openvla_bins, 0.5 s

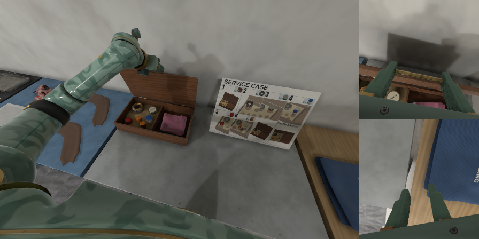R 596 252 384, -1 63 78, 99 -12 11, 29. L -117 -232 555, 19 -17 97, 97 20 -16, 70. Base. Head 14 52. Camera 609, 0 -62 -78

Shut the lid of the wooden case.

128 128 128 128 128 128 68 118 165 114 119 126 130 154 128 128 128 128 128
